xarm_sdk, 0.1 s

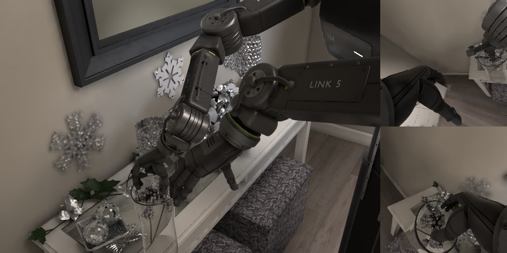R 579 45 981, 3 9 -100, 87 -50 -2, 54, tips 13 7 105, 20 72 105, 5 74 105, -8 34 56, -18 33 50. L 480 242 1130, 0 0 -100, -100 0 0, 81, tips 13 10 103, 18 -89 104, 3 -90 105, -11 -90 102, -24 -88 86. Camera 545 682 1525, -9 -85 -52, -99 13 -5
right.set_servo_cartesian([579.3, 45.2, 980.7, -178.9, -5.6, 60.2])
right.set_gripper_position(566)
right.move_thumb(12.6, 6.7, 104.7)
right.move_index(20.1, 72.0, 105.4)
right.move_middle(5.1, 73.9, 105.0)
right.move_ring(-8.4, 33.5, 55.8)
right.move_little(-18.1, 33.1, 50.1)
left.set_servo_cartesian([479.6, 242.2, 1130.0, 179.9, 0.0, -90.0])
left.set_gripper_position(850)
left.move_thumb(12.7, 10.3, 103.3)
left.move_index(17.7, -89.0, 104.3)
left.move_middle(3.3, -89.5, 105.2)
left.move_ring(-10.5, -90.1, 102.1)
left.move_little(-23.7, -87.9, 85.7)

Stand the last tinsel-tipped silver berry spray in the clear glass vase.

right.set_servo_cartesian([578.0, 45.8, 1015.1, -178.8, -5.5, 60.2])
right.set_gripper_position(554)
right.move_thumb(12.5, 7.0, 104.7)
right.move_index(20.0, 72.1, 105.4)
right.move_middle(5.2, 71.9, 105.0)
right.move_ring(-8.4, 33.9, 55.4)
right.move_little(-17.9, 33.1, 50.2)
left.set_servo_cartesian([479.2, 242.2, 1130.3, 180.0, 0.0, -90.0])
